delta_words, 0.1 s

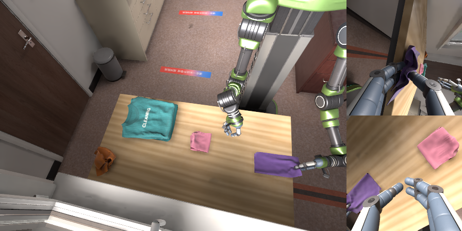R 202 1069 402, -6 97 -25, -69 15 71, 3, tips 0 -11 145, 12 9 146, -12 10 146. L 578 1226 238, -91 40 -11, -40 -92 -2, 0, tips 0 6 147, 12 -6 148, -12 -6 148. Base. Camera 2022, -10 89 44, 99 11 0

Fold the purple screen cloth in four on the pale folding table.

R right 0 open 1t500500500i500500500m500500499 L left 8 up 21 away 1 tipnear 2 cw 2 tipright 6t500481490i500517492m500515493 B500500500
